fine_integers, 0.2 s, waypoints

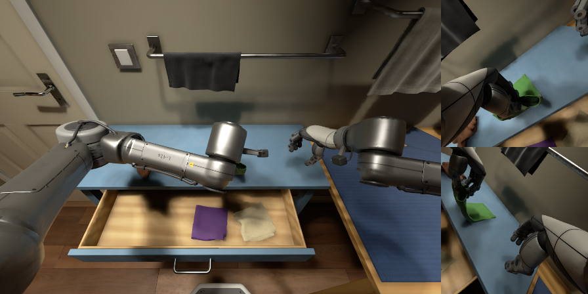R 529 -265 947, 11 6 -99, 87 47 12, 47, tips 13 19 134, 25 82 135, 7 82 135, -11 83 132. L 514 -29 925, -2 0 -100, -100 -1 2, 0, tips 18 -45 133, 25 -59 135, 7 -58 135, -11 -53 132. Base. Head 0 47. Camera 135 -2 1412, 68 0 -73, 0 -100 0
52916,-26543,94709,15794,26358,1639,4670,1345,1944,13425,2503,8230,13525,664,8238,13529,-1110,8303,13159,51448,-2903,92476,22275,-22008,-253,0,1764,-4451,13306,2491,-5859,13529,673,-5849,13452,-1099,-5317,13167,0,0,0,-6,8204

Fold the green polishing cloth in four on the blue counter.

52906,-26557,94709,15796,26362,1642,4691,1307,1928,13421,2501,8234,13523,662,8243,13525,-1108,8315,13159,52438,-2901,92778,22166,-21703,-687,0,1751,-5184,13034,2360,-5175,13268,657,-5638,13351,-1101,-5351,13163,1,15,0,-27,8212
